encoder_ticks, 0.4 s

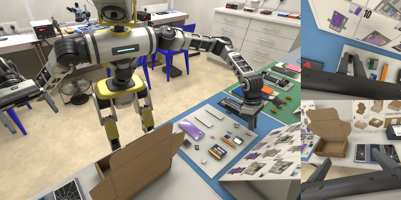R joints -30 35 74 143 -82 84 -20, 288 -358 250, 78 36 -52, 45 -89 5, 110. L joints 61 72 -71 92 -112 64 38, 496 442 52, 34 9 -94, 26 -97 0, 14. Torso joints 372. Base. Camera 766 -195 609, -71 33 -62, 42 91 0
1705,2443,2884,3676,1113,3009,1818,110,2737,2864,1235,3091,775,2774,2482,14,372,0,0,2048

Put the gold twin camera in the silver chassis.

1705,2443,2884,3675,1113,3009,1818,110,2701,3031,1244,3155,870,2712,2368,12,372,0,0,2048
